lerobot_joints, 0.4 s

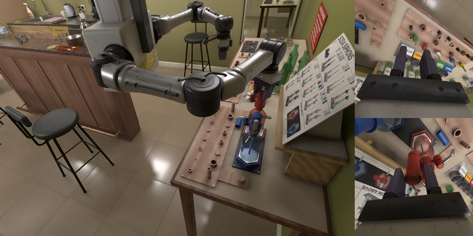R joints 87 21 -84 78 -93 94 -165, 603 -80 290, 0 0 -100, -67 74 0, 38. L joints 93 65 -94 124 91 -89 69, 418 299 283, 0 0 -100, -16 99 0, 29. Torso joints 456. Base. Camera 472 -793 751, -25 72 -65, 97 24 -10
{"right_j1.pos": 87.1, "right_j2.pos": 20.5, "right_j3.pos": -84.2, "right_j4.pos": 77.9, "right_j5.pos": -93.5, "right_j6.pos": 94.1, "right_j7.pos": -165.2, "right_grip.pos": 40, "left_j1.pos": 93.3, "left_j2.pos": 65.3, "left_j3.pos": -94.0, "left_j4.pos": 124.4, "left_j5.pos": 90.6, "left_j6.pos": -88.5, "left_j7.pos": 68.5, "left_grip.pos": 31, "t1.pos": 455.6, "forward.pos": 0.0, "left.pos": 0.0, "turn_left.pos": 0.0}

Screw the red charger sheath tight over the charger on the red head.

{"right_j1.pos": 87.1, "right_j2.pos": 20.5, "right_j3.pos": -84.2, "right_j4.pos": 77.9, "right_j5.pos": -93.5, "right_j6.pos": 94.1, "right_j7.pos": -165.1, "right_grip.pos": 23, "left_j1.pos": 93.3, "left_j2.pos": 65.3, "left_j3.pos": -94.0, "left_j4.pos": 124.4, "left_j5.pos": 90.6, "left_j6.pos": -88.5, "left_j7.pos": 68.5, "left_grip.pos": 31, "t1.pos": 455.5, "forward.pos": 0.0, "left.pos": 0.1, "turn_left.pos": 0.0}
